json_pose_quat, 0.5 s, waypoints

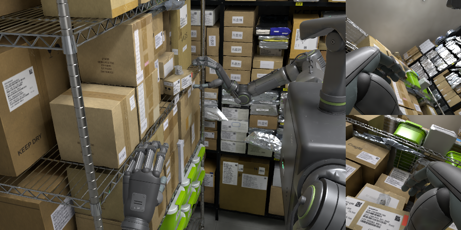R 476 -691 1255, 98 21 -1, 0 0 100, 90, tips 18 1 148, 25 109 150, 4 110 149, -15 110 144, -33 112 128. L 455 67 1287, -7 -100 -1, 3 0 -100, 86, tips 18 -3 148, 24 -107 150, 5 -107 149, -14 -108 145, -33 -108 129. Camera 253 832 1821, 19 -87 -44, -98 -20 -3
{"right": {"position": [0.476, -0.691, 1.255], "rotation": [0.444, 0.447, 0.551, 0.548], "gripper": 0.090, "thumb": [0.018, 0.001, 0.148], "index": [0.025, 0.109, 0.150], "middle": [0.004, 0.110, 0.149], "ring": [-0.015, 0.110, 0.144], "little": [-0.033, 0.112, 0.128]}, "left": {"position": [0.455, 0.067, 1.287], "rotation": [0.015, -0.035, -0.708, 0.705], "gripper": 0.086, "thumb": [0.018, -0.003, 0.148], "index": [0.024, -0.107, 0.150], "middle": [0.005, -0.107, 0.149], "ring": [-0.014, -0.108, 0.145], "little": [-0.033, -0.108, 0.129]}}

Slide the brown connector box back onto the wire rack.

{"right": {"position": [0.492, -0.703, 1.269], "rotation": [0.446, 0.445, 0.548, 0.550], "gripper": 0.091, "thumb": [0.018, 0.002, 0.148], "index": [0.025, 0.110, 0.150]}, "left": {"position": [0.456, 0.067, 1.286], "gripper": 0.087, "little": [-0.033, -0.110, 0.129]}}
